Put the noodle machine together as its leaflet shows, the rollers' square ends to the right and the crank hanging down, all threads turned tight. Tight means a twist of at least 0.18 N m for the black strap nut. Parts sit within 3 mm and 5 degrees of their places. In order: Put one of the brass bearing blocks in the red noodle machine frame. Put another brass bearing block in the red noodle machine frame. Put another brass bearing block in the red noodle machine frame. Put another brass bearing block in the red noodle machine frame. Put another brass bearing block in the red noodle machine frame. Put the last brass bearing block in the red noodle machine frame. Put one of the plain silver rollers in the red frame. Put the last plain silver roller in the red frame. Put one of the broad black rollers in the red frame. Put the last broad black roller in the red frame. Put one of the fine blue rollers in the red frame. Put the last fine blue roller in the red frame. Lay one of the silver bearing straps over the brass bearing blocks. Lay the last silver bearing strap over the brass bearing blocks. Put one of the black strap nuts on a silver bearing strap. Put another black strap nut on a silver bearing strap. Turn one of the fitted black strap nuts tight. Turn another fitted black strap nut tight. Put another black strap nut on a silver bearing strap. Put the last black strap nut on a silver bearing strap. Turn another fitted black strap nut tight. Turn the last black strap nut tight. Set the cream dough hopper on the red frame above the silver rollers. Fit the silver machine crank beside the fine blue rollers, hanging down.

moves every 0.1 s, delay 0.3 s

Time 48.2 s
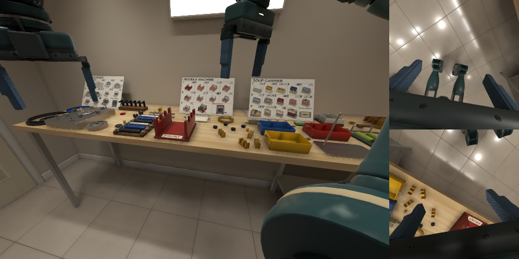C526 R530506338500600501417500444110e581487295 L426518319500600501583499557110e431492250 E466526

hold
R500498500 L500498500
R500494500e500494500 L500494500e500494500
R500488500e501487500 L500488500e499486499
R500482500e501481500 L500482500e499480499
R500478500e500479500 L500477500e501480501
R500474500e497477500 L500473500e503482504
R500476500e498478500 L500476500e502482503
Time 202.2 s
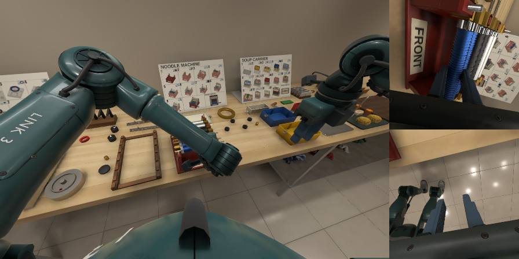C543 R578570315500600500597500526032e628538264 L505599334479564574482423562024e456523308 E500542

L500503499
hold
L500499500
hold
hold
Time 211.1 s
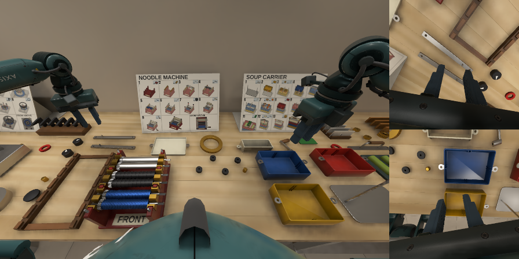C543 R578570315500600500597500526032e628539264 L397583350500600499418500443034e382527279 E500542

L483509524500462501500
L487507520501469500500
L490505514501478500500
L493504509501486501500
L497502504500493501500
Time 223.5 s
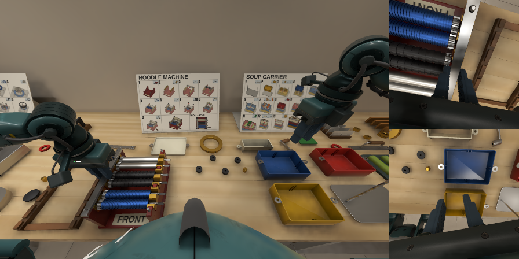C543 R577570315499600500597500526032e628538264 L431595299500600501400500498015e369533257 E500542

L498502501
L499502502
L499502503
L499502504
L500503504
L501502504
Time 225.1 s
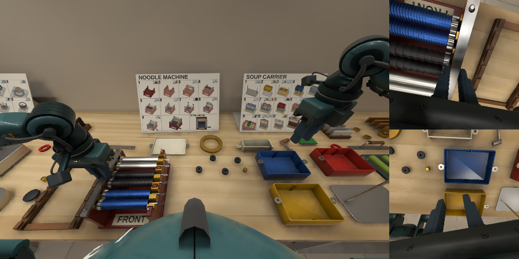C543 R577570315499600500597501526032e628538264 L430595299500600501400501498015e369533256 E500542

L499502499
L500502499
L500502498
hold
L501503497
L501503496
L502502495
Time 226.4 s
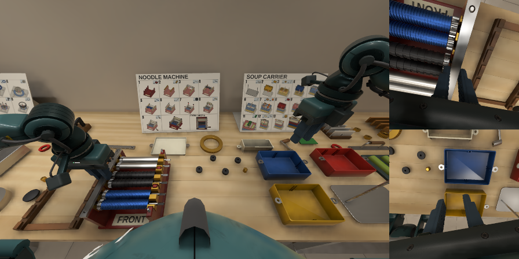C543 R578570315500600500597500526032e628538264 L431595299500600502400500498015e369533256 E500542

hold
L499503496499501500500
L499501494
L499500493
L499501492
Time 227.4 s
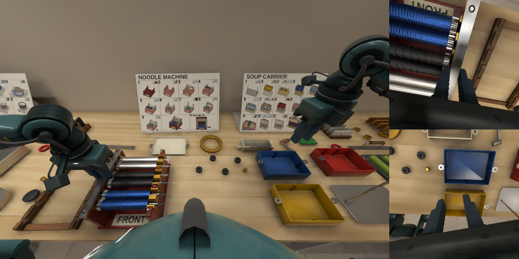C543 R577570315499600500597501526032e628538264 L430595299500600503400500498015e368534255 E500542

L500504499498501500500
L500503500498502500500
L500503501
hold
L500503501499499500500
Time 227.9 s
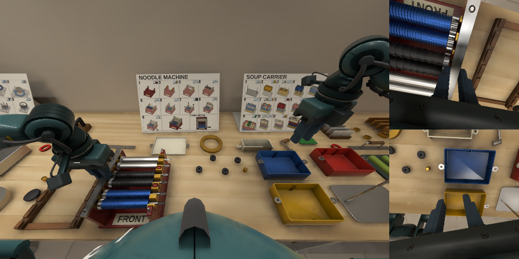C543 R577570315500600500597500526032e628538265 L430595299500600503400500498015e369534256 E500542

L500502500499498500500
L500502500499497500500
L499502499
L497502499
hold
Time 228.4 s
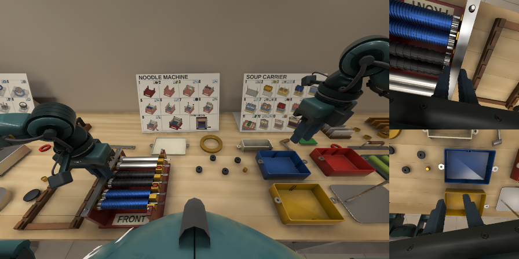C543 R578570315500600500597500526032e628538265 L431595300500600502400500497015e369533257 E500542

L497503500
L496503500
L494503500
hold
L494502502
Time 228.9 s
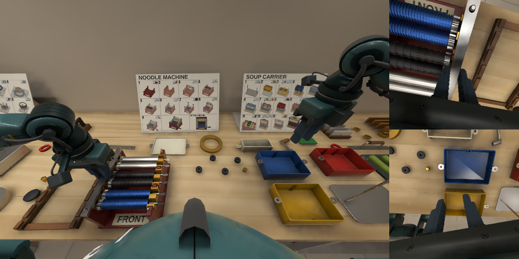C543 R577570315499600500597501526032e628538265 L430595300500600502400500497015e369534256 E500542

L495503502499500501500
L496503502500502502500
L498503501500502501500
L499504501500502500500
hold
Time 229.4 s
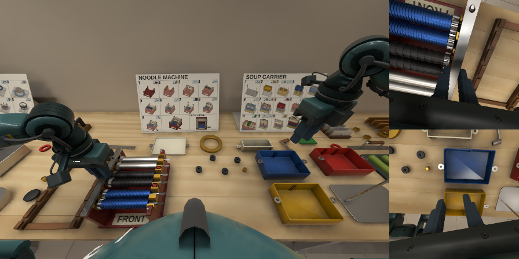C543 R577570315499600500597501526032e628538265 L430595300501600502400501498015e368534256 E500542

L500503500500500500500
hold
L500502500500500499500
hold
hold
L503501498
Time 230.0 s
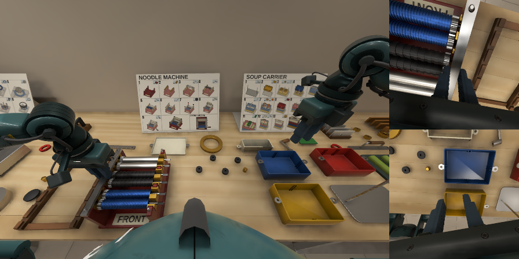C543 R578570315500600500597500526032e628538265 L430595300501600502400501498015e369534256 E500542

L504500497
L502499498
L501499498
L501500498
L501501498
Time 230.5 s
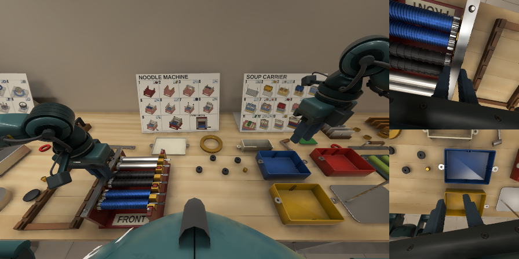C543 R578570315500600500597500526032e628538264 L431595299501600502400501498015e369534256 E500542

L501502498
hold
L500503498
L499502498
L499502499
L499502500
L498502500
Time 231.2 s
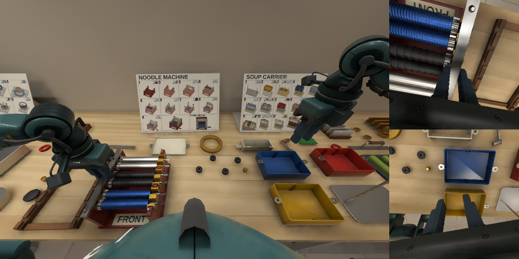C543 R577570315500600500597500526032e628538264 L431595299501600502400501498015e369534256 E500542

L497502501
L497502503
L498502503
L499502504
L499502504
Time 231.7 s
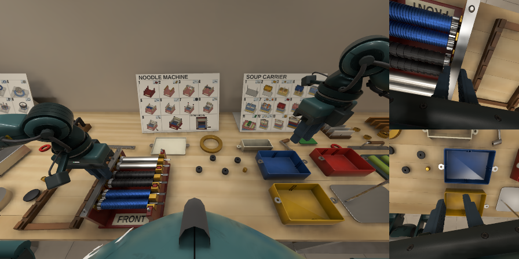C543 R577570315499600500597501526032e628538265 L430595299502600502400502498015e368534255 E500542

L499502505
L499502506
L500502507
L501502506500499500500
L501502504
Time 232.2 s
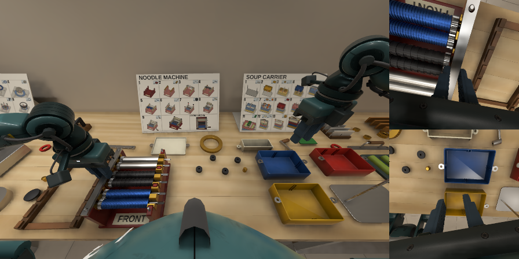C543 R577570315499600500597500526032e628539265 L430595300502600501400502498015e369534256 E500542

L501502502501498500500
L500501500
L500501498501500499500
L499501498501502499500
L499502497501503500500
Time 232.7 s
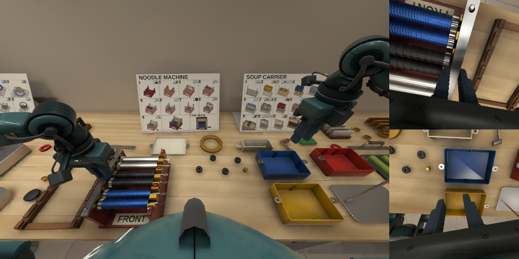C543 R578570315500600500597500526032e628538265 L431595300501600500400501497015e369534257 E500542

L499502498
hold
L499502499500499500500
L500502499
L500503500
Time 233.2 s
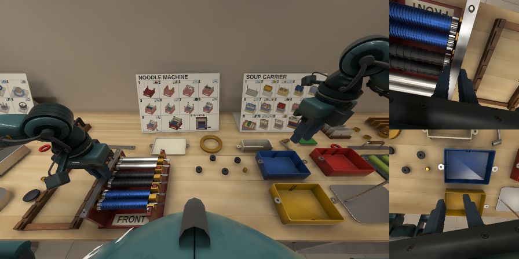C543 R577570315499600500597501526032e628538264 L430595299502600502400502499015e368534255 E500542

L501502500
L502502500
L503502500
L504502500
hold
L505502500
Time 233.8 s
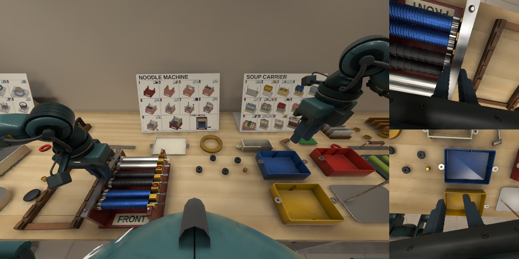C543 R578570315500600500597500526032e628538265 L431595299501600502400501498015e369534256 E500542

L506502500
L507502499
L506502499
L504502499
L501501499500501498500
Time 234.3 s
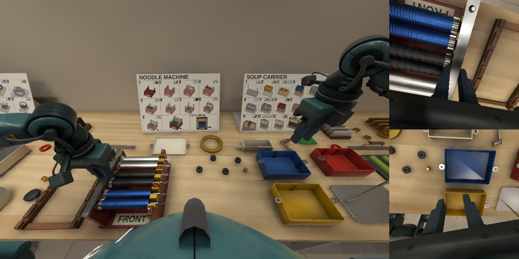C543 R578570315500600500597500526032e629538265 L431595299500600502400500498015e370534257 E500542

L499501499
L497502499
L497502499500500500500
L497502500
L498502500499498501500
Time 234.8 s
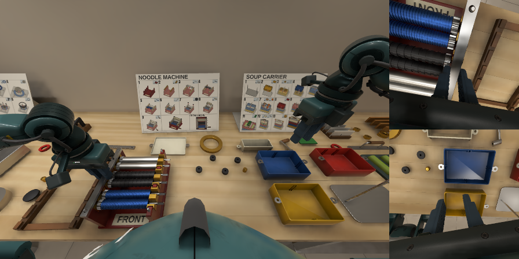C543 R577570315499600500597501526032e628538264 L431595299502600502400502498015e368534256 E500542

hold
L499503500
L499503499
hold
L499502498
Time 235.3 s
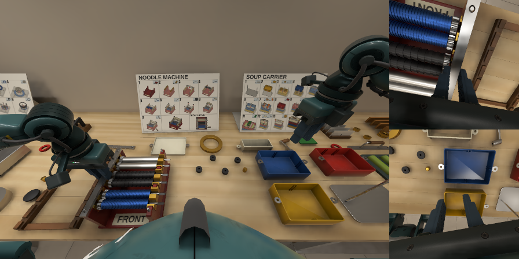C543 R577570315499600500597501526032e628538265 L430595299501600502400501498015e368535256 E500542

L499502497
L500502496
L500502495
L500502494
L500503492
hold
L500502493499501499500
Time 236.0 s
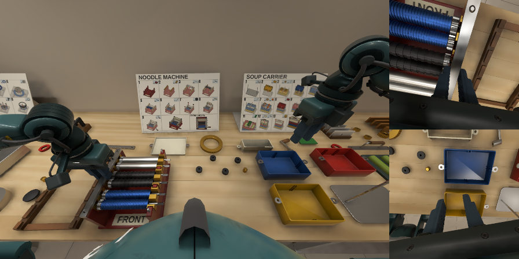C543 R578570315500600500597501526032e628538264 L430595299501600502400501497015e368535255 E500542

L500502496498502499500
L500503498498503500500
L500503500
L500503501498501500500
L500502502499498500500
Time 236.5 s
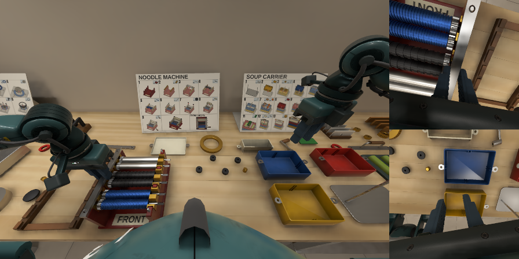C543 R578570315500600500597500526032e628538264 L430595299502600503400502498015e368535255 E500542

L500502502499496500500
L500502501499495500500
L500502501500497500500
L499502500
hold
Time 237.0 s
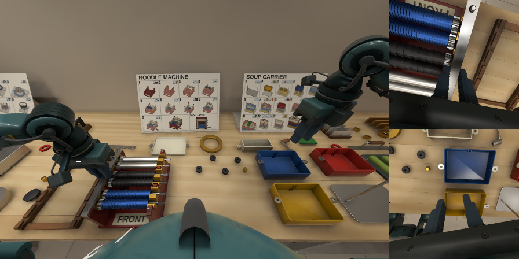C543 R577570315500600500597500526032e628538265 L431595300501600501400501496016e369535256 E500542

L499502499
hold
hold
L500500500500500500513
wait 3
L500497500
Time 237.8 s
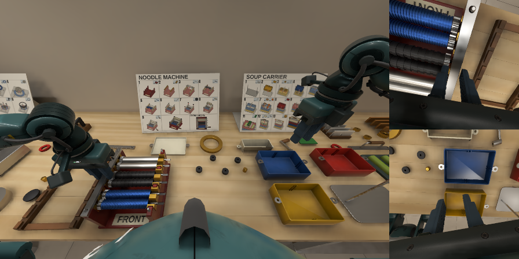C543 R578570315500600500597500526032e628538264 L431595299501600501400501497029e369535256 E500542

L499490499500498500500
L498482499
L499477499
L499478501500499500505
L496486505500496500500
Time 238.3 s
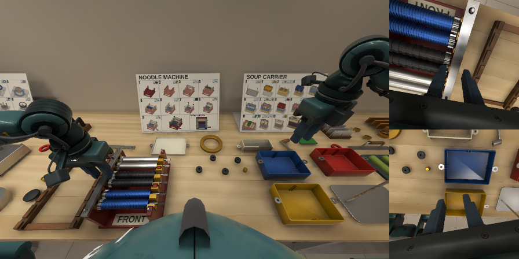C543 R578570315500600500597500526032e628538264 L430592299501600501400501494028e369534256 E500542

L491494512499491500500
L483500522499483500500
L476504531500475500500
L471505537500470500500
L469506539499468500500
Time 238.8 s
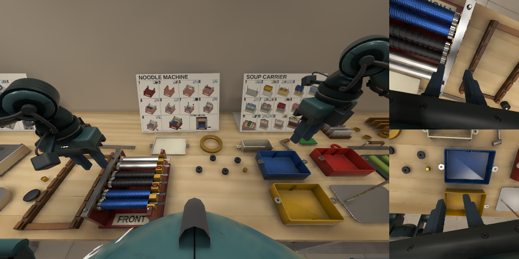C543 R578570315500600500597500526032e628538264 L426584304501600501402501480033e369533255 E500542

L468506540500467500500e505495512
L468506541500467501500
L468505541500466501500
L469506540500467501500
L469506541500467501500
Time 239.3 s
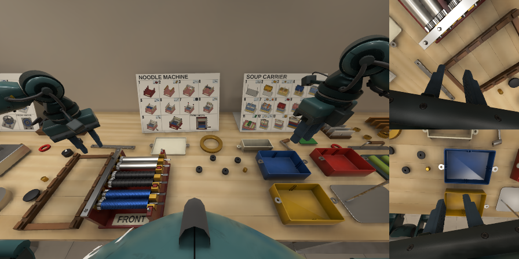C543 R578570315500600500597500526032e628538264 L411586323501600500426501433033e370532259 E500542

L471506538500469501500
L474505533501473500500
L479504527501478500500
L486503519500485501500
L492502512500491501500
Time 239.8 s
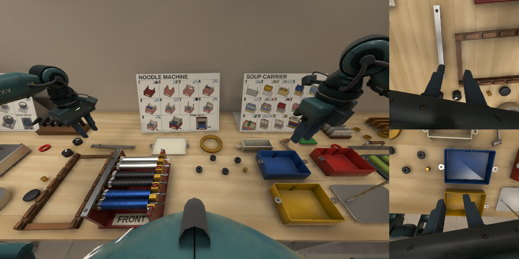C543 R578570315500600500597500526032e628538264 L393590345501600499482500402033e377531273 E500542

L496501505
L499500501
hold
hold
hold
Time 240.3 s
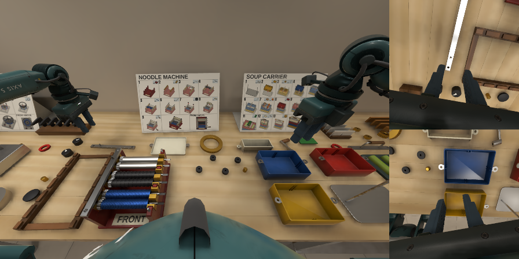C543 R578570315500600500597500526032e628538264 L389591351501600499498499400033e380531277 E500542

L507509501
L514520501
L522531502
L525537503501500501500
L519539502e507509511
L511538501
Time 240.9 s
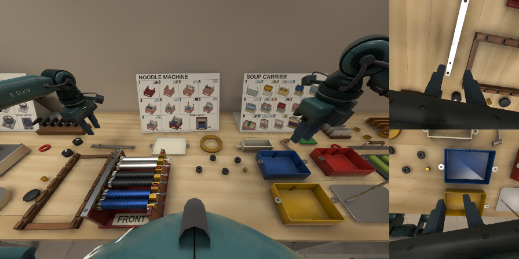C543 R578570315500600500597500526032e628538264 L393596352501600500497500400033e380533278 E500542

L504535500
L501532500
L500523500
L500515500
L500507500
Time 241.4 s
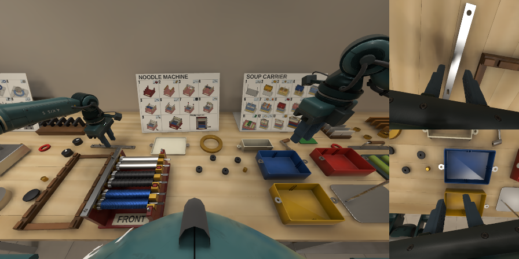C543 R578570315500600500597500526032e628538264 L400618352500600500497500400033e384540283 E500542

hold
L500500500
hold
L500500500500500500466
hold
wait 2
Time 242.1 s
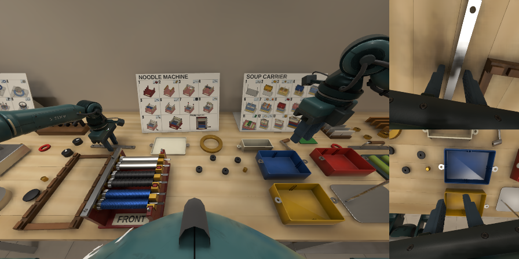C543 R578570315500600500597500526032e628538265 L400622352500600500497500400033e384542284 E500542

hold
hold
L500498500
L500489500
L500477501
L500463501
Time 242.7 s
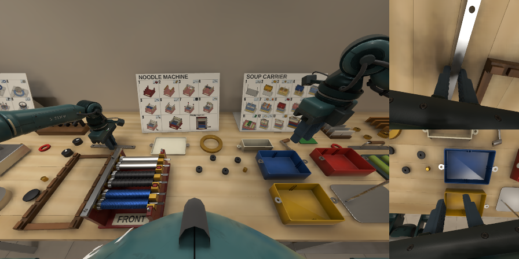C543 R578570315500600500597500526032e628538264 L400622352500600500497500400015e384542284 E500542

L500453500
L500453500
L500461500
L500474500
L500483500
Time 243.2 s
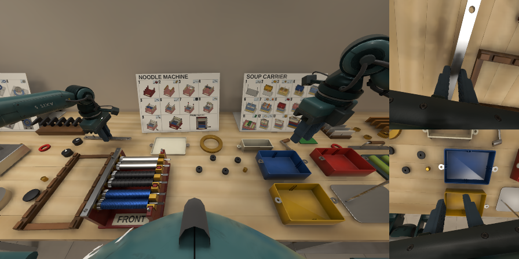C543 R578570315500600500597500526032e628538264 L400603353500600501497501400015e382535281 E500542

L500491501
hold
hold
hold
L502490498500501500500
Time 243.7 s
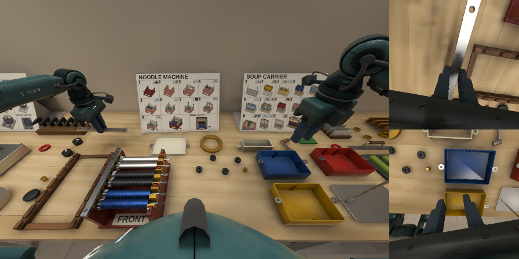C543 R578570315500600500597500526032e628538264 L400594353500600500497500400015e382532280 E500542

L505481496500503500500
L513480490500508500500e498489496
L522485483499514500500
L532491477500520500500
L538496472500523500500
L541499469499525500500
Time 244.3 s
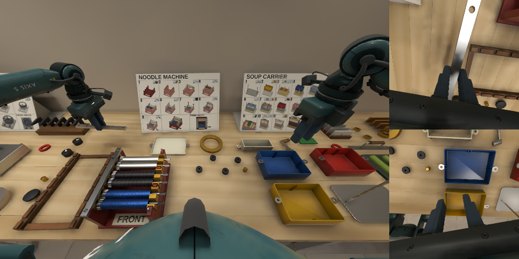C543 R578570315500600500597500526032e628538264 L403589351500600500491500400015e381530279 E500542

L542499468499526499500
L543499468499527499500
L543498468499526499500
L543499468499526499500e506494507
L542499469500526499500
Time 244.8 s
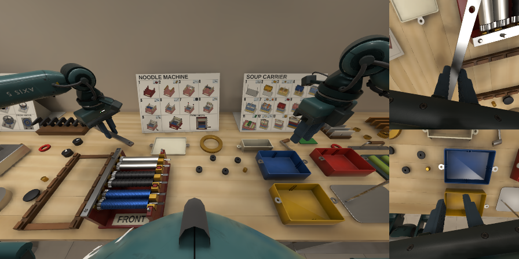C543 R578570315500600500597500526032e628538264 L425587334500600500446500416015e379528276 E500542

L543498468500527500500
L543499468500527500500
L543499468499526499500
L541499469499525499500
L536498473500522499500e522492519
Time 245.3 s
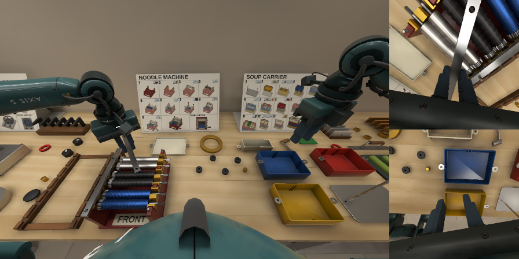C543 R578570315500600500597500526032e628538264 L446587318500600500414500448015e383526280 E500542

L530499478500519499500e522493517
L522499484499513500500e516494513
L513499490499508500500
L506499496500504500500
hold
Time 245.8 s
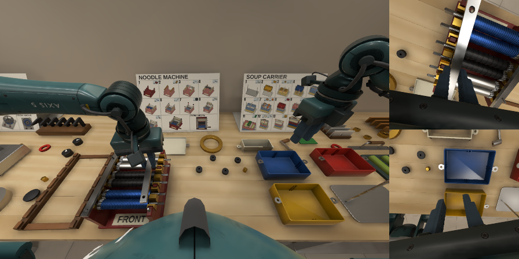C543 R578570315500600500597500526032e628538264 L467586303500600500400500490015e393523291 E500542

hold
hold
L500501500
L500503499
L500504499501500499500
L500504499
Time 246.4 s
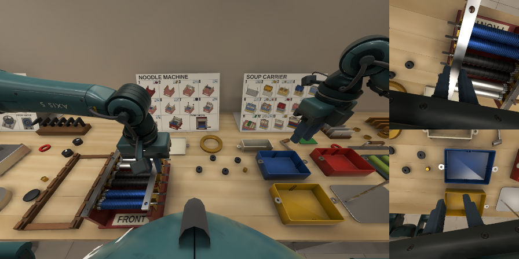C543 R578570315500600500597500526032e628538264 L470586301500600500400500498015e397522293 E500542

L500504500501499500500
L500504500
L500504500
L500505500
L500505500
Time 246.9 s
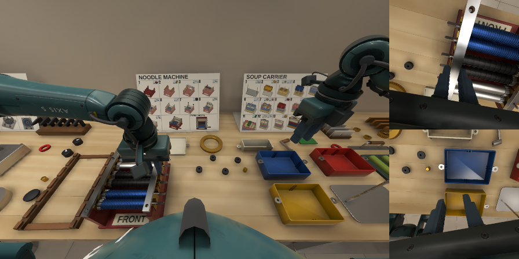C543 R578570315500600500597500526032e628538264 L470589300501600501400501497015e397523293 E500542

L500504499
L500505499
L500499500
hold
hold
hold
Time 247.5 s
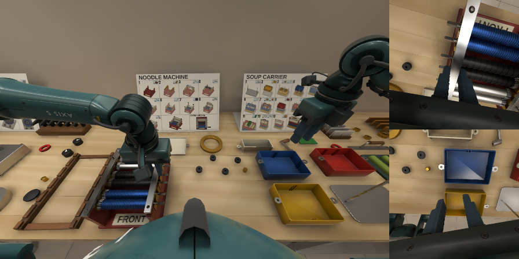C543 R578570315500600500597500526032e628539265 L470591301500600501400500497015e397524294 E500542

hold
hold
hold
L500500500
L500502500
L500503500
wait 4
L501502499
L500502499
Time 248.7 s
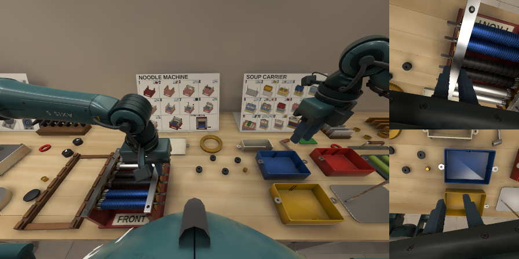C543 R577570315500600500597500526032e628538265 L470591301500600501400500497015e397525294 E500542

L499502500
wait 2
L498503501
L499502502
L500503502
L501502501
L501502500
